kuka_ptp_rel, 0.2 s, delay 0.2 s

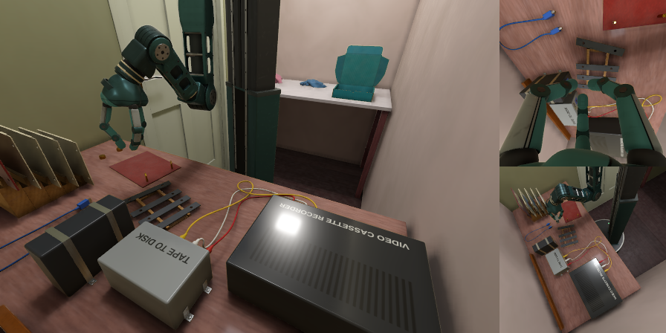R joints -41 -3 139 -32 -97 -136, 357 164 189, 17 15 -97, -96 27 -12, 20, tips 0 -18 153, 16 9 152, -16 9 152. Torso joints 749. Base. Camera 386 765 438, -47 -71 -52, -84 54 1

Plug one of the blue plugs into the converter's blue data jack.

PTP_REL {A1 -0.07, A2 -0.02, A3 0.05, A4 -0.06, A5 -0.03, A6 0.03}
SET_base({forward 26.9, left -0.1, turn_left -0.50})
